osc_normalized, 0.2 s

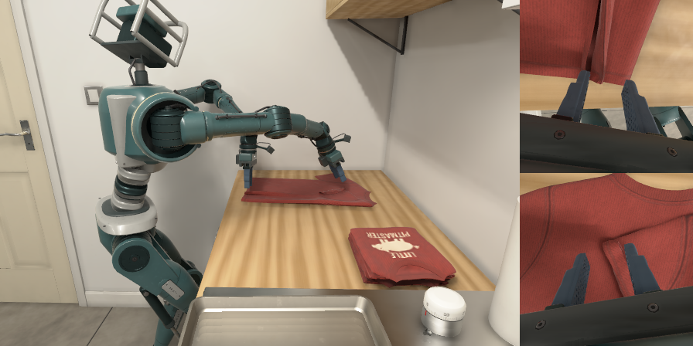R 710 -138 897, 43 -12 -89, -20 -98 4, 41. L 373 -6 886, -10 -15 -98, -59 -79 18, 38. Base. Camera -135 -1088 1329, 44 84 -32, 89 -46 -1

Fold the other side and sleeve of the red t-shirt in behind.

[-0.061, -0.008, 0.096, 0.054, 0.104, -0.047, 0.07, 0.002, -0.007, 0.073, 0.030, -0.036, -0.037, 0.11, 0.000, 0.000, 0.000]
